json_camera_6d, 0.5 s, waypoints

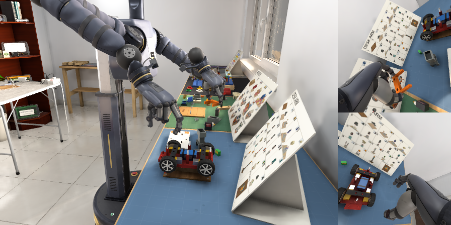R -17 40 683, 0 94 33, 87 17 -47, 76, tips 15 1 125, 24 92 125, 6 92 126, -10 40 66, -21 39 60. L 207 -54 1038, 19 88 44, -58 -26 77, 33, tips 15 -14 124, 16 -78 125, 6 -45 63, -10 -43 56, -22 -42 51. Base. Camera 1216, 0 -94 -33
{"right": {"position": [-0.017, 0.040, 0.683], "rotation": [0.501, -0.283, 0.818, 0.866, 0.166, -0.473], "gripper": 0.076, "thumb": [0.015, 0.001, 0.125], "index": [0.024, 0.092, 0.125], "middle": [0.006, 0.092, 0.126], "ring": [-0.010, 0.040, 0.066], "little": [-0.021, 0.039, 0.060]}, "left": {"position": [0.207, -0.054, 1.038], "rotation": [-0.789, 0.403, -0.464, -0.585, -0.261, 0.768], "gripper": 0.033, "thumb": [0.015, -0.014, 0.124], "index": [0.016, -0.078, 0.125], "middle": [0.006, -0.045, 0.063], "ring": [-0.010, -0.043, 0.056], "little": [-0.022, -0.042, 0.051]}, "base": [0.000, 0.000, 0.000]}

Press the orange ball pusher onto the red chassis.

{"right": {"position": [-0.017, 0.040, 0.683], "rotation": [0.501, -0.284, 0.818, 0.866, 0.166, -0.472], "gripper": 0.076, "thumb": [0.015, 0.001, 0.125], "index": [0.024, 0.092, 0.125], "middle": [0.006, 0.092, 0.126], "ring": [-0.010, 0.040, 0.066], "little": [-0.021, 0.039, 0.060]}, "left": {"position": [0.193, -0.038, 0.985], "rotation": [-0.862, 0.364, -0.352, -0.463, -0.282, 0.840], "gripper": 0.018, "thumb": [0.018, -0.050, 0.115], "index": [0.019, -0.044, 0.115], "middle": [0.006, -0.045, 0.063], "ring": [-0.010, -0.043, 0.056], "little": [-0.021, -0.042, 0.051]}, "base": [0.000, 0.000, 0.000]}
